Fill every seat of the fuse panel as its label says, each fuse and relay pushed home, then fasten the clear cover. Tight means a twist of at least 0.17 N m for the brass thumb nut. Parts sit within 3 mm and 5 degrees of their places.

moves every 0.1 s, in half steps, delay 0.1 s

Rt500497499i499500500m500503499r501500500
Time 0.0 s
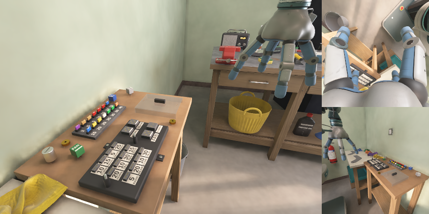C530 R573540356500600500470500405160t500407658i593500658m500593658r407500658e629484312

Rt500482490i498500500m500518491r502500500
Rt500472482i479500506m500519489r521500506
Rt500473481i479500506m500519489r521500506
Rt500483487i479500505m500515489r521500505
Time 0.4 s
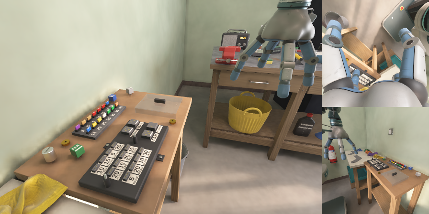C530 R573540356500600500470500405160t500385645i583500661m500609650r417500661e629484312

Ri479500503m500514489r521500503
Ri479500502m500508493r521500502
Ri479500501m500506494r521500501
Ri479500499m500504496r521500499
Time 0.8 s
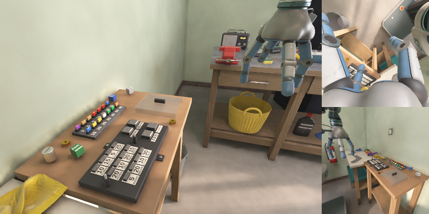C530 R573540356500600500470500405160t500374636i558500665m500623639r442500665e629484312

Ri479500498r521500498
Ri479500497r521500497
Ri479500495r521500495
Ri482500495r518500495
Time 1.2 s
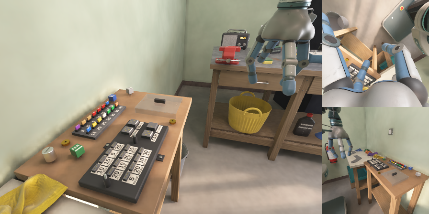C530 R573540356500600500470500405160t500374636i534500663m500626636r466500663e629484312

Ri487500495r513500495
B500500499
B501500493
B503500481
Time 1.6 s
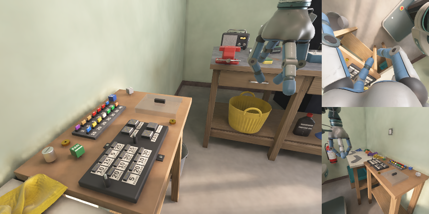C530 R573540356500600500470500405160t500374636i519500658m500626636r481500658e629484312

B505500467
B506500456
R502500502 B508500446
B509499438
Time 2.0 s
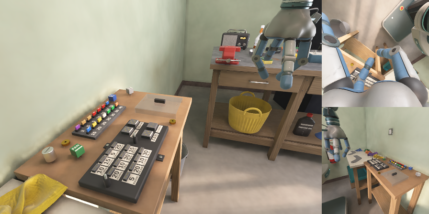C530 R580540363500600500460500408160t500374636i518500657m500626636r482500657e630484313

B510499431
B511499427
B512499425
B512499424
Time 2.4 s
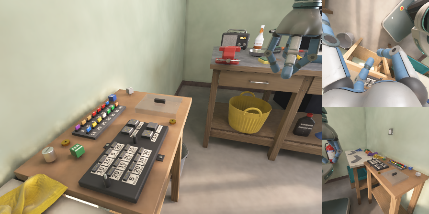C530 R597540375500600500442500419160t500374636i518500657m500626636r482500657e635484315

B511499425
B510499429
B510499435
R500500500 B509499443
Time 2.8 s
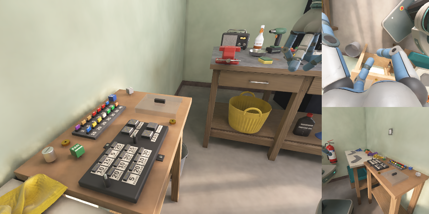C530 R617540384500600500425500434160t500374636i518500657m500626636r482500657e640484317

B507499452
B505500462
B504500474
R498498500 B502500486
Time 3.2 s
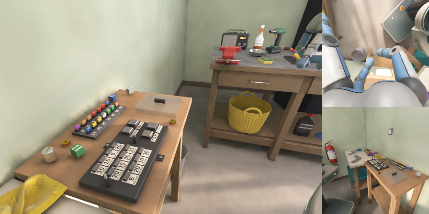C530 R629540387500600500417500445160t500374636i518500657m500626636r482500657e644484317

R496498500 B504500498
B512500506
B525500512
B538500517
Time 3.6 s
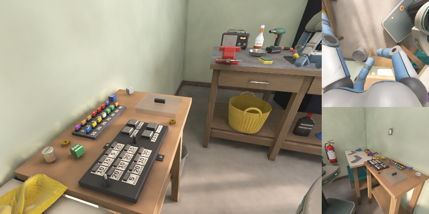C530 R628539390500600500416500445160t500374636i518500657m500626636r482500657e643484319

B548501522
B555501526
R498500500 B560502527
B562502526
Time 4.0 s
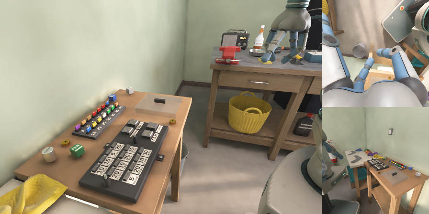C530 R608540408500600500420500440160t500374636i518500657m500626636r482500657e630484337

B560501525
B555501521
B548501520
B538501516
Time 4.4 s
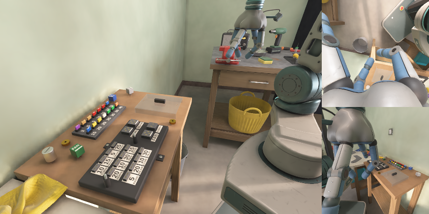C530 R584540427500600500425500434160t500374636i518500657m500626636r482500657e611484358

B526500510
B513500504
R504500498
hold
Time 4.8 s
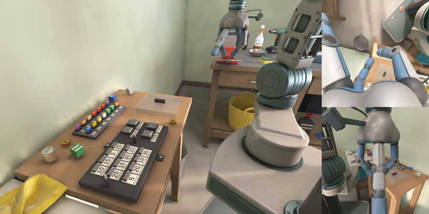C530 R574540434500600500427500432160t500374636i518500657m500626636r482500657e601484368

hold
hold
hold
R475504493500498500500
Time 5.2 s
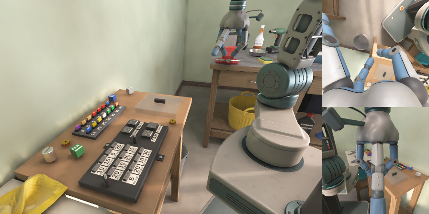C530 R575540434500600500427500432160t500374636i518500657m500626636r482500657e601484367

R444508485500494500500
R406514475500490500500
R384520470500488500500
R369522465500486500500
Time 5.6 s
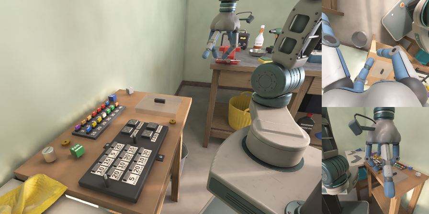C530 R561542430500600500430500429160t500374636i518500657m500626636r482500657e599484368

R363524464500486500500
R363524464500486500500
R363522464500484500500
R365522464500484500500
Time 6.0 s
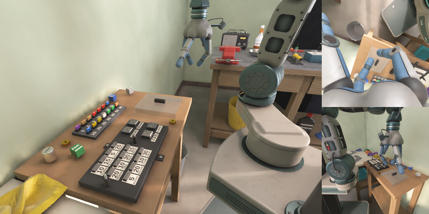C530 R533547422500600500438500422160t500374636i518500657m500626636r482500657e590484375

R365522464500486502500
R365522464500486502500
R365520464500486502500
R363522466500486502500
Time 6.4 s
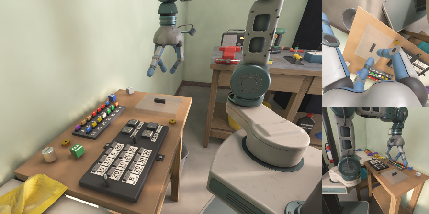C530 R505551414501600500446500416160t500374636i518500657m500626636r482500657e571483382

R365522466500486502500
R365522466500486502500
R365522466500486502500
R365522466500486502500
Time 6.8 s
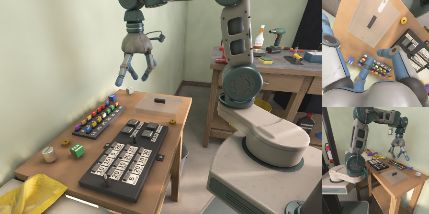C530 R476556406501600500455500411160t500374636i518500657m500626636r482500657e547486384

R365526466500486502500
R369540467500486502500
R382556472500488502500
R417570482500492502500
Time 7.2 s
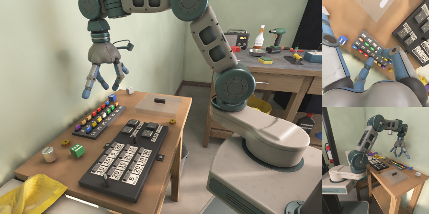C530 R448563399501600499464500407160t500374636i518500657m500626636r482500657e521494383

R453574492502494504500
R482554500
R497530504500500502500
R503512506
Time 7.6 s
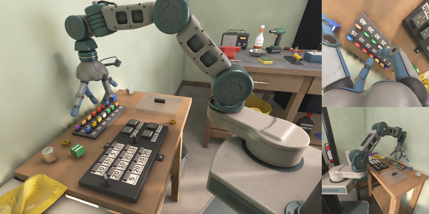C530 R439576396501600500468501405160t500374636i518500657m500626636r482500657e509502381

hold
R500500502
hold
hold
R488506499
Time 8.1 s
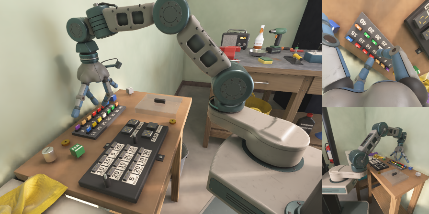C530 R439577397500600500468500405160t500374636i518500657m500626636r482500657e509502382

R474514499
R464524500
R464528500500498500500
R474528501
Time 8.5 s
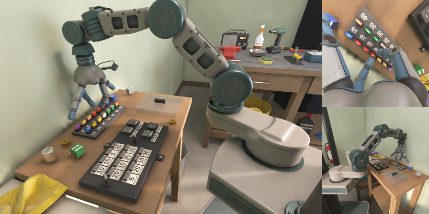C530 R435579397501600500468500405160t500374636i518500657m500626636r482500657e504505381

R486528500
R496526500
R500522500
R500516500
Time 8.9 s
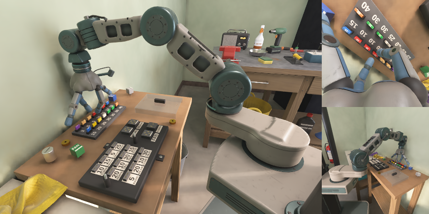C530 R431585397501600500468500405160t500374636i518500657m500626636r482500657e500509381

R500512500
hold
hold
hold
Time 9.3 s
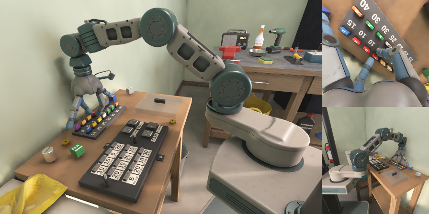C530 R431588397501600500468500405160t500374636i518500657m500626636r482500657e500510381

Ri490500498r509500499
Ri482500491r518500491
Ri482500490r518500490
Ri483500489r517500489
Ri483500489r517500489
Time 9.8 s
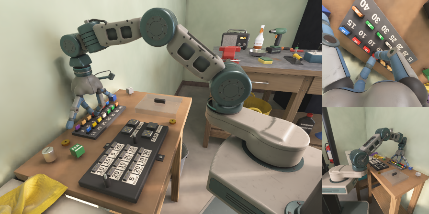C530 R431588397500600500468500405160t500374636i509500654m500626636r490500655e500510381

Ri483500489r517500489
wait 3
R500488500
R502474496
R509456475
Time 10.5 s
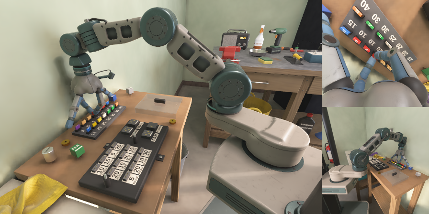C530 R431586397500600500468500405160t500374636i509500654m500626636r490500654e500510381

R518446448
R530454412
R539472385
R545488368
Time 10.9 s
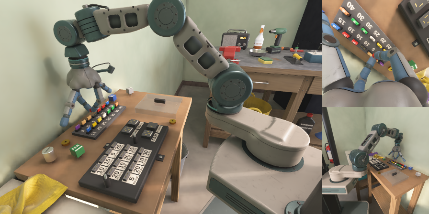C530 R435577383500600500468500405160t500374636i509500654m500626636r490500654e505503376

R546496366
R544500366
R544500366
R544504366500498498500
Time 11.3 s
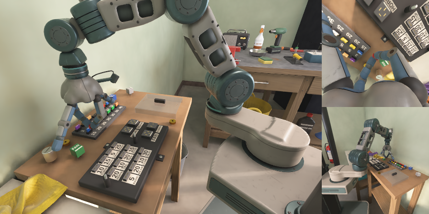C530 R445576355500600500468500405160t500374636i509500654m500626636r490500654e514495366

R543508372
R536520395
R527530422
R515530458
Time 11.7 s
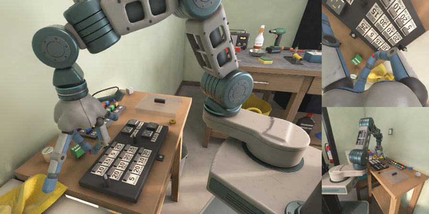C530 R453579331500600501469501405160t500374636i509500654m500626636r490500654e517492355

R504522485
R500512500
R500504502
hold
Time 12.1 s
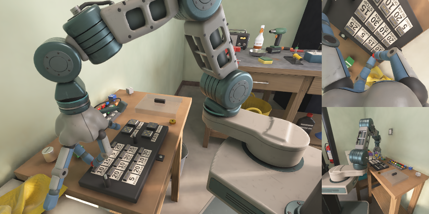C530 R454583327501600500469501405160t500374636i509500654m500626636r490500654e516493353

hold
R500502502500502502500
R500506502500504502500
R500510500
R500512500
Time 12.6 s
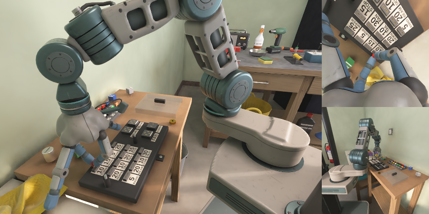C530 R454584328500600500468500405160t500374636i509500654m500626636r490500654e517493353

R500516500
R502520500
R502524500
R502528502
